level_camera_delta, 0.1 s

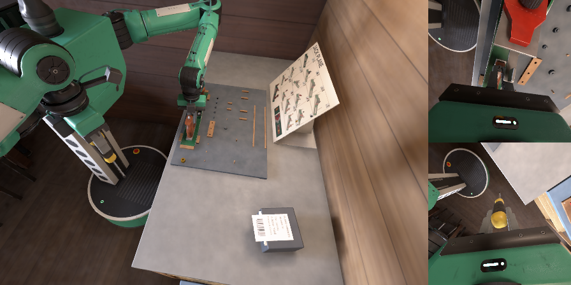R -247 381 268, 0 100 1, 78 1 -62, 28. L -67 658 605, -1 100 -8, 100 0 -3, 9. Base. Camera 716, 3 81 59, 100 -4 0

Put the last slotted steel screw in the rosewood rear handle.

R500500500500500500472 L500503500500500500491 B500500500
